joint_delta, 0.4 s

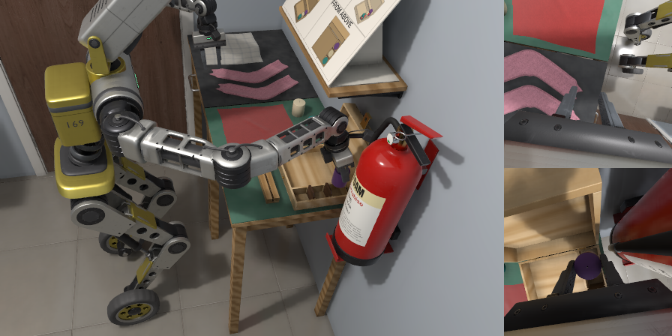R joints 95 46 -91 62 -95 76 -157, 623 -367 116, 34 -4 -94, -11 -99 0, 44. L joints 106 64 -96 115 -76 84 -47, 399 230 133, 6 -19 -98, -99 14 -9, 40. Torso joints 317. Base. Camera 53 -1061 991, 27 64 -72, 94 -33 6

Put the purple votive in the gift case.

R487506500510497484506490 B500500500
